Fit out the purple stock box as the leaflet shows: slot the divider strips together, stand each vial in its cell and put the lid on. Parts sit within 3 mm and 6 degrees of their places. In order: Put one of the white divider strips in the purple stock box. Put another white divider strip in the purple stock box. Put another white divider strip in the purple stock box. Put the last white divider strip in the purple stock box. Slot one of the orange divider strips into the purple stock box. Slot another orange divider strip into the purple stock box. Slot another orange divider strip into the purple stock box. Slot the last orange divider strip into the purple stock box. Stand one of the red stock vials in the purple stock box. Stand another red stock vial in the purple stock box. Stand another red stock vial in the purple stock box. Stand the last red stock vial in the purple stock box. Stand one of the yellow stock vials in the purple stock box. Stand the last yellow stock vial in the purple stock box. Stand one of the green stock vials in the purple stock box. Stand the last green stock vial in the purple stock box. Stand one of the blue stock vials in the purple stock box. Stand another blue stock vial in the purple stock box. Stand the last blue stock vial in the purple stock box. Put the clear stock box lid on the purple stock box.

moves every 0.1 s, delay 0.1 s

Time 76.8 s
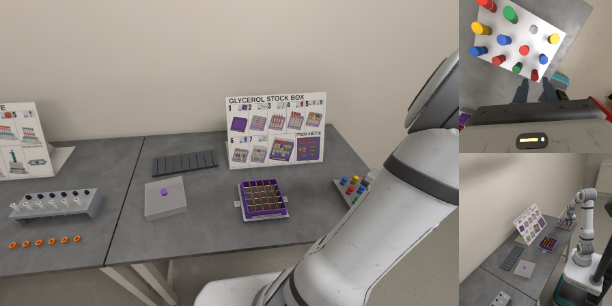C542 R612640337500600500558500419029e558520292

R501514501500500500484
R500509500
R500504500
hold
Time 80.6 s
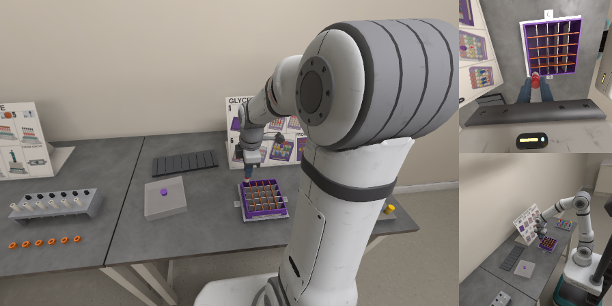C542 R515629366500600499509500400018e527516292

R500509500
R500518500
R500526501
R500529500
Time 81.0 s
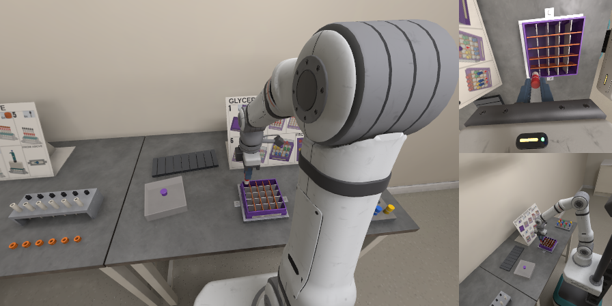C542 R515632366500600499509499400018e527517295

R500524500
R500516500
R500508499
hold
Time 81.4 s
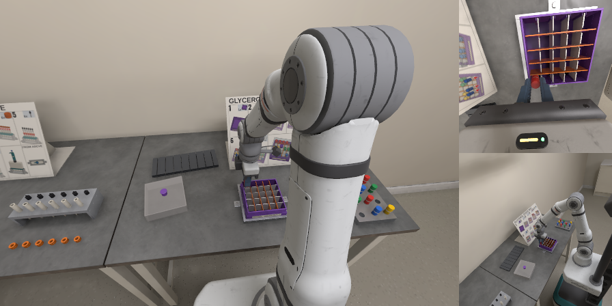C542 R515643366500600499510499400018e526519302

hold
R500501500500500499511
hold
R500501500500500500500
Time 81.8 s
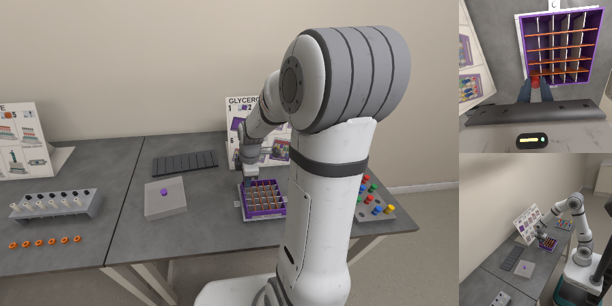C542 R515643366500600500509500400018e525519302

R500501500
R501497500
R507486499
R516476499
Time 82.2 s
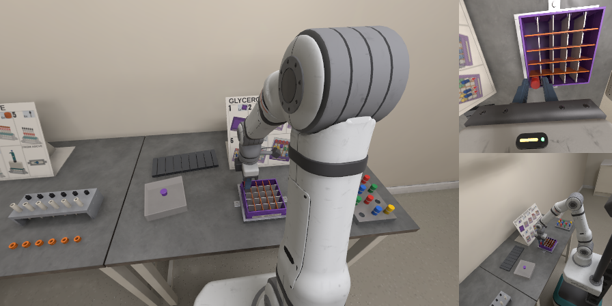C542 R515643366500600500509500400029e526519302

R531479498
R543489498
R550497497
R551500496
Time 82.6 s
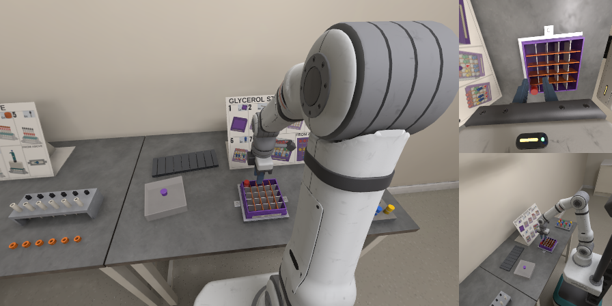C542 R527635365500600500509500400029e530517295

R551500497
R552500498
R552500497
R552500497
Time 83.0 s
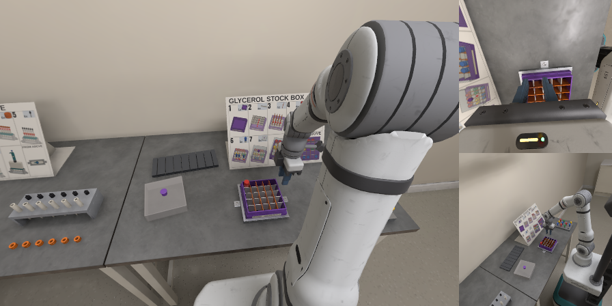C542 R550635364500600500509500400029e536517294

R552500497
R552501497
R551501497
R551500498
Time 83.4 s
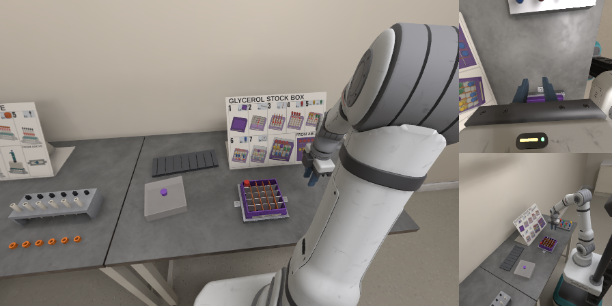C542 R572635362500600500509500400029e543518296

R552500498
R551501497500500500500
R548502497
R544502498
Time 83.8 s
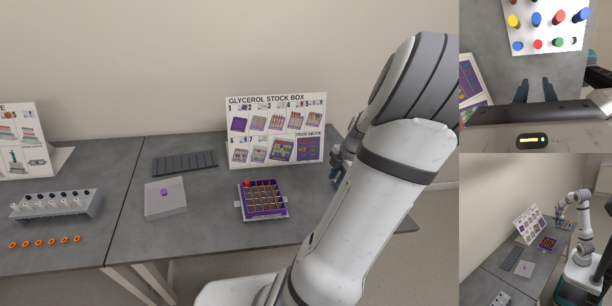C542 R594635361499600500509500400029e552521300

R533506498
R522509499
R511506500
hold
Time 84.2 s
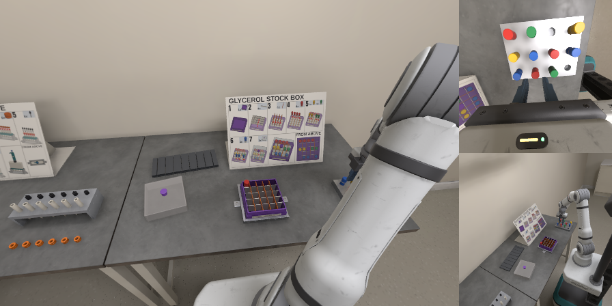C542 R609638360499600500509500400029e561525303

hold
hold
R500506499
R499512499
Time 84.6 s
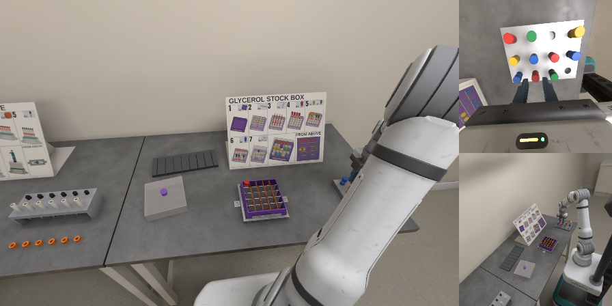C542 R610638360500600500509500400029e561525303

R500515500
R500514500500500500485
R500509500
R500504500
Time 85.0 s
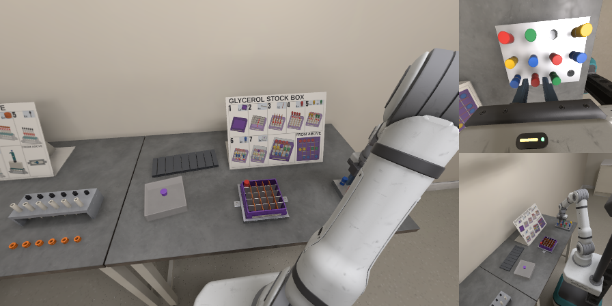C542 R610644359500600500509500400029e563526306

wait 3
R500501500500500500495
hold
hold
R500486500
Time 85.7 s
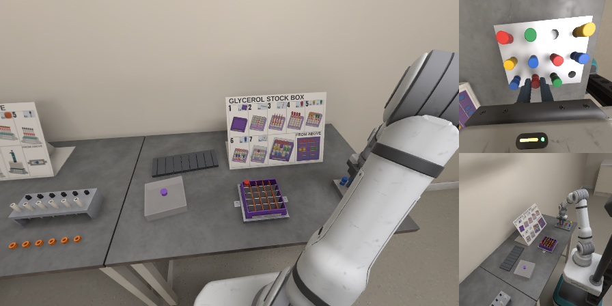C542 R610645360500600500509500400018e564527306

R498470500
R491459500
R481459502
R465473503
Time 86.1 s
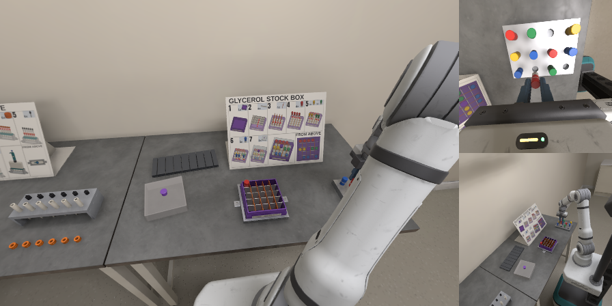C542 R607632360500600500509500400018e559523301

R452488503
R447497504
R446499504
R446500504
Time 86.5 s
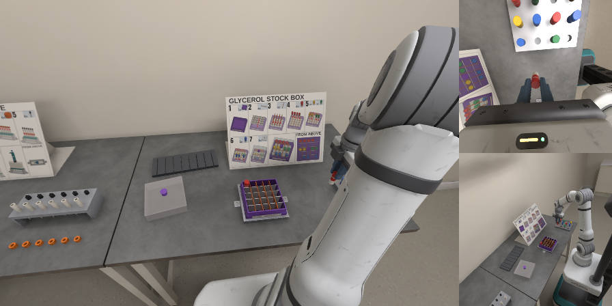C542 R587627361501600500509500400018e548519295

R446500504
R446500504
R446500504
R446500504
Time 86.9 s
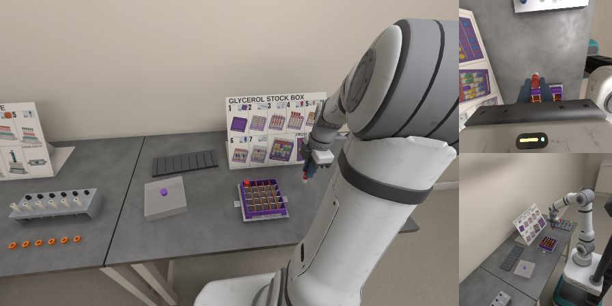C542 R563626363500600500509500400018e539516291

R446500504
R446500504
R446500504
R450501504
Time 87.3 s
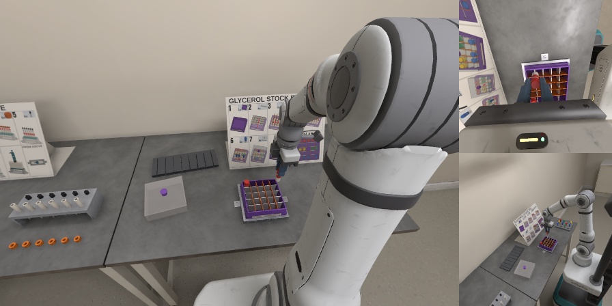C542 R540626365500600500509500400018e533516289

R456502503
R468505502500500500500
R479507502
R490505502
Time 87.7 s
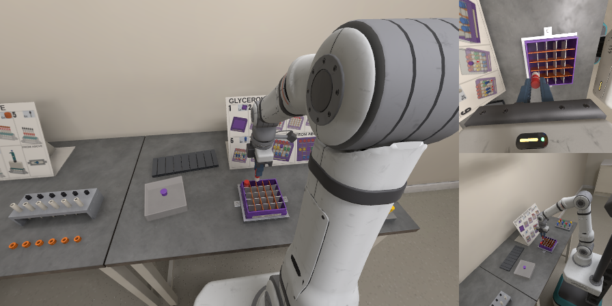C542 R523628366501600500510500400018e529516291

hold
R500500500
hold
R500501500
R500508500
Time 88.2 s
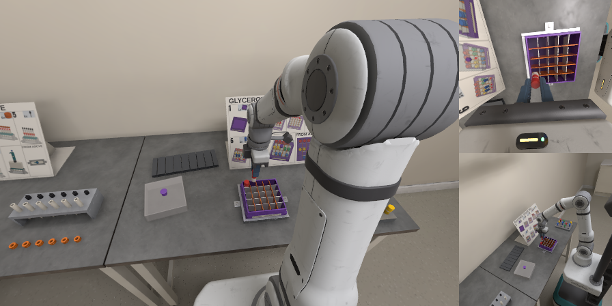C542 R521629367500600500509500400018e529516292

R499516500
R499525500
R500529499
R501524500
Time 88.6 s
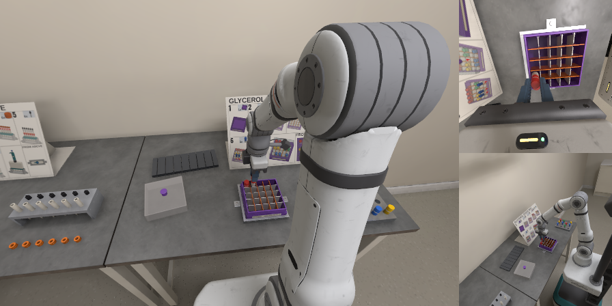C542 R521637367500600500510500400018e528517296

R500516500
R500508499
hold
hold
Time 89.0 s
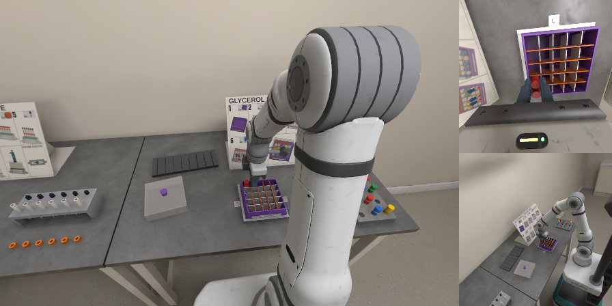C542 R521643367500600500510500400018e528519302

R500502500500500500511
hold
hold
hold
hold
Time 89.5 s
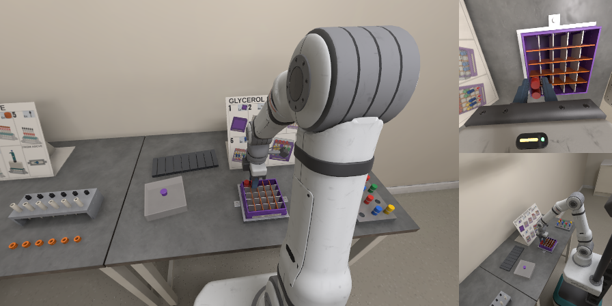C542 R521644367500600500510500400029e528519302

hold
R504491499
R512478498
R526476496
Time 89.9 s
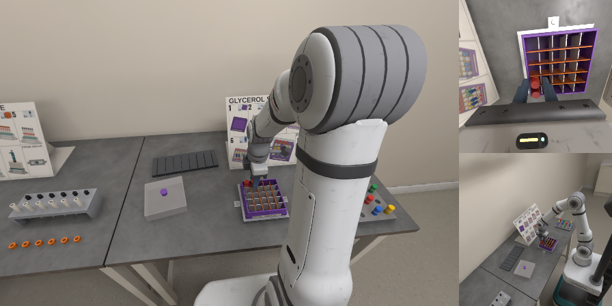C542 R522641366500600500510500400029e528519300

R541485494
R550494492
R553498491
R554500492
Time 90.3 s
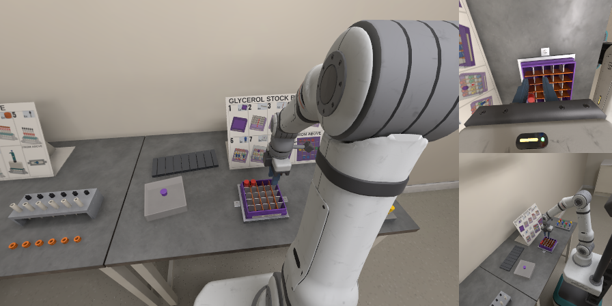C542 R540635363500600500510500400029e533517293

R554501492
R554500492
R554500491
R554500492
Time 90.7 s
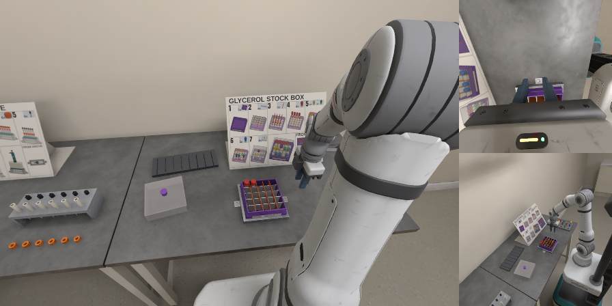C542 R564635359500600500509500400029e539517293

R554501492
R554501492
R554500491
R555500491
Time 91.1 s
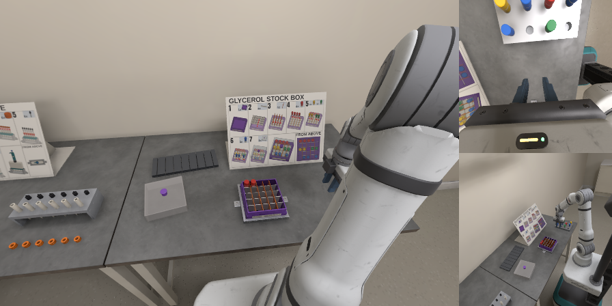C542 R587635355500600500510500400029e547518295

R555501492500500500500
R553501493
R550502493
R541504493
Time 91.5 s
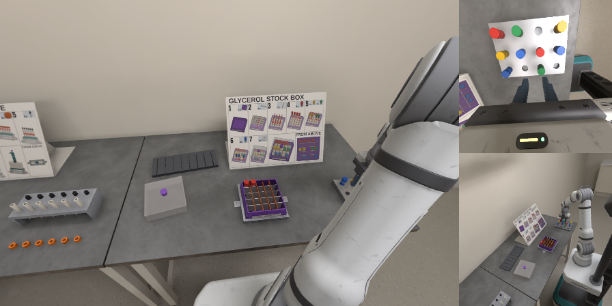C542 R610635352499600500509500400029e557522297

R530508495
R518508497
R508504499
hold
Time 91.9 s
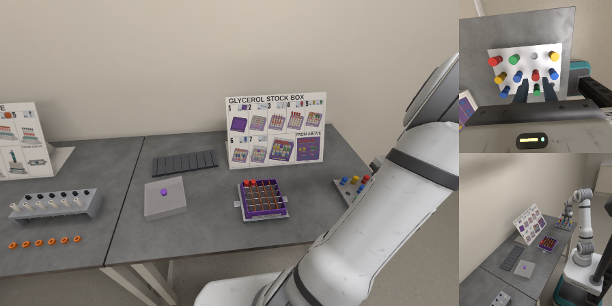C542 R622638349499600500510500400029e566525300

hold
hold
R499506500
R500512500
R500516500
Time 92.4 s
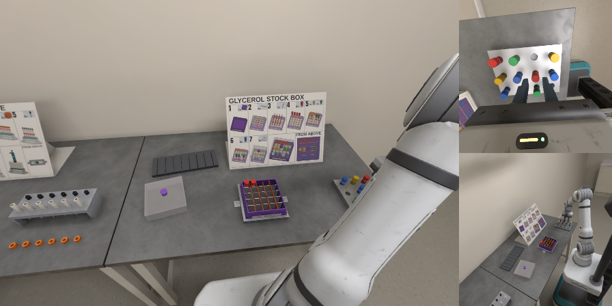C542 R622639350500600500510500400029e566525300

R500515500500500500485
R499509500
R500504500
hold
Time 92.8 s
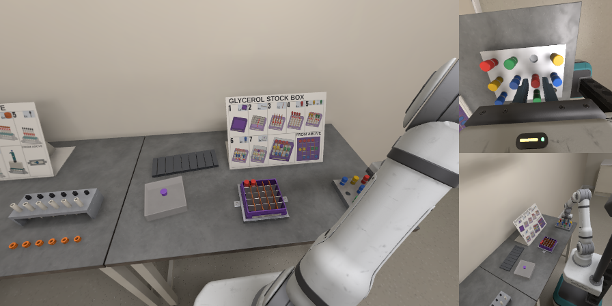C542 R622645350500600500510500400025e569527302

hold
hold
R500500500500500500495
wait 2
R500486500
R499471500
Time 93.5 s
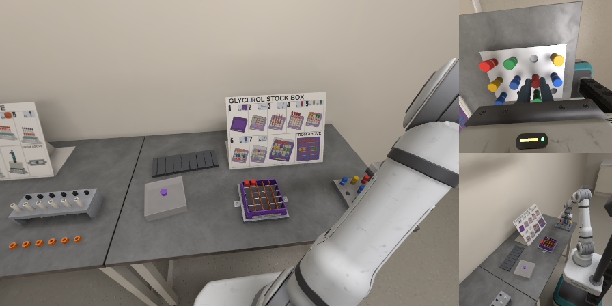C542 R622645350500600500510500400018e569527302

R492460501
R483460503
R468472506
R456487508
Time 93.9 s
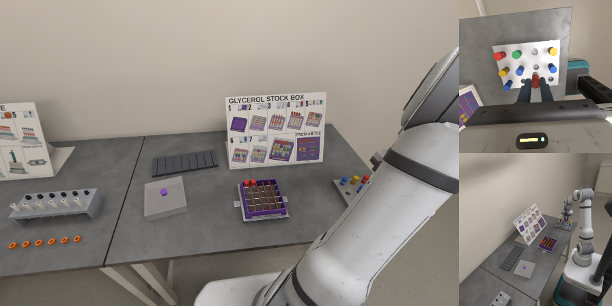C542 R618630350500600500510500400018e561522297

R450496509
R449499509
R448500509
R448500509
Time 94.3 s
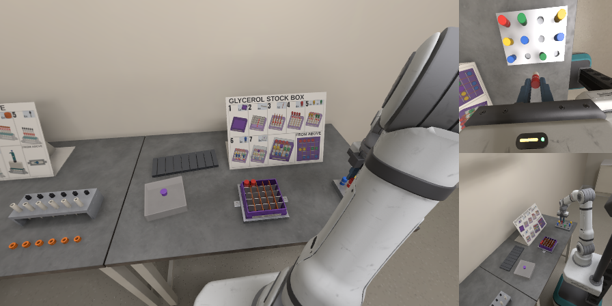C542 R598626354500600500510500400018e549518293

R449500509
R449500509500500500500
R448500509
R448500509
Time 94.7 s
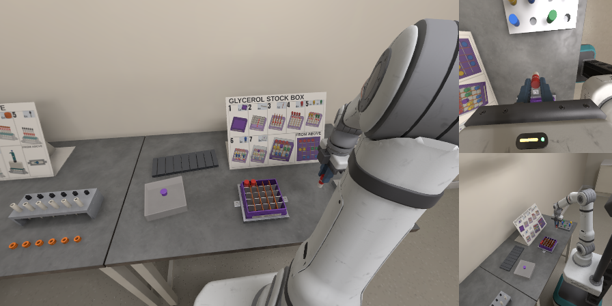C542 R575627358501600500510500400018e541516289

R449500509
R449500509
R449500509
R449500509
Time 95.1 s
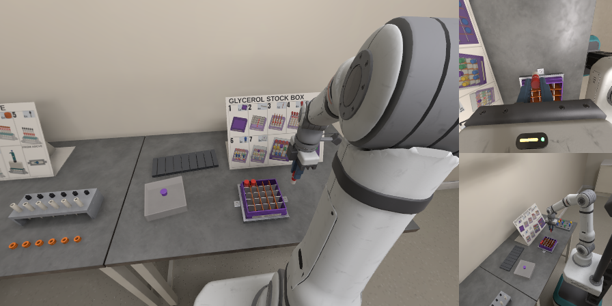C542 R552627362501600500510500400018e535516288

R453501509
R460502508
R471505506
R481507504
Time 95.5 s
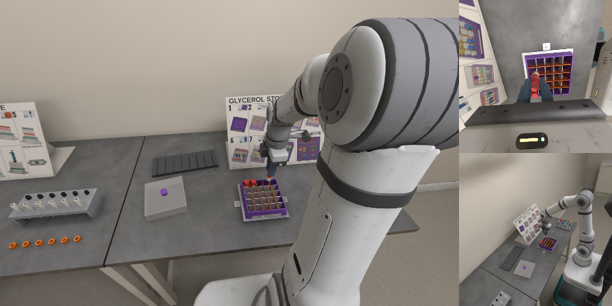C542 R532627366501600500510500400018e531516290

R490504502
R497501501
hold
hold
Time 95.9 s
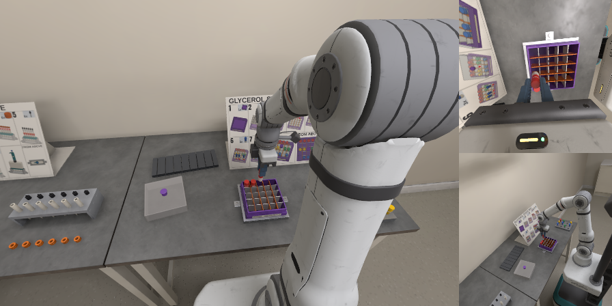C542 R527629367500600500510500400018e530516292

R500508500
R500517499
R501526500
R501529500
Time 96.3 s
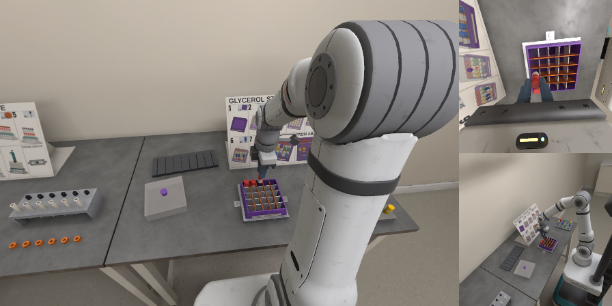C542 R527632367500600500510500400018e530517294

R500524500
R500516500
R500508499
hold
